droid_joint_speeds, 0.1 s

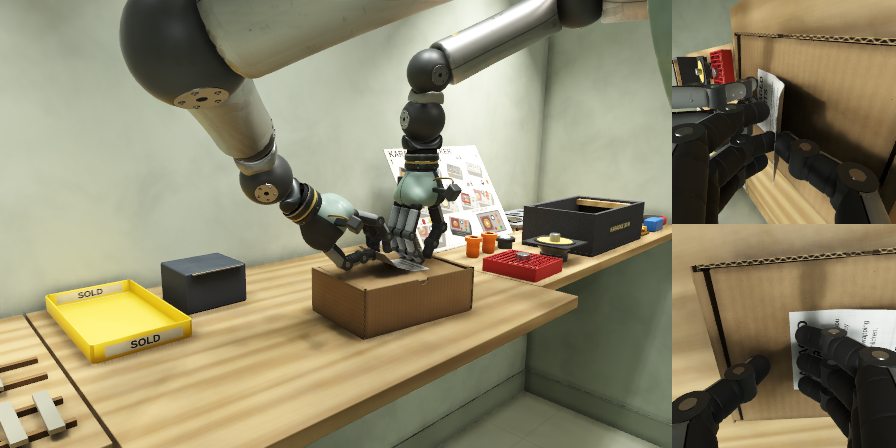R joints 100 9 -122 83 -62 13 78, 562 -51 102, 0 -1 -100, 6 100 -1, 20, tips 0 -20 145, 23 18 146, 0 18 146, -23 18 147. L joints 68 42 -86 82 -44 29 39, 569 60 112, -5 -80 -59, 5 59 -81, 0, tips 0 1 141, 23 -20 146, 0 -11 143, -23 -20 146. Torso joints 776. Base. Camera -65 597 321, 79 -58 -19, -59 -81 0

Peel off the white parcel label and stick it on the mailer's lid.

[-0.04, 0.00, -0.02, -0.04, 0.02, -0.01, -0.03, 0.84, 0.000, 0.000, 0.000, 0.000, 0.000, 0.000, 0.000, 0.000, 0.000, 0.000, 0.000, 0.000, -0.01, 0.00, 0.00, 0.00, 0.01, 0.00, -0.01, 1.00, 0.000, 0.000, 0.000, 0.000, 0.000, 0.000, 0.000, 0.000, 0.000, 0.000, 0.000, 0.000, 0.000, 0.000, 0.000, 0.00]
